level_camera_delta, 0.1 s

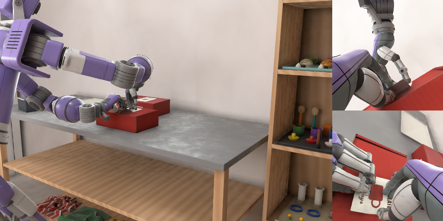R -159 337 1620, 9 99 -13, -56 16 81, 27, tips 16 25 124, 21 66 125, 4 68 125, -12 70 121. L -200 336 1584, 46 53 71, -29 85 -45, 3, tips 16 -37 124, 21 -55 125, 4 -56 125, -12 -56 121. Base. Camera 433, 0 21 98, 100 -1 0

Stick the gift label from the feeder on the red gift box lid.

R502509497498500499507t500500500i500511502m499504502r500500500 L501499500500500500511t499506500i500495500m500494500r500494501 B500500500
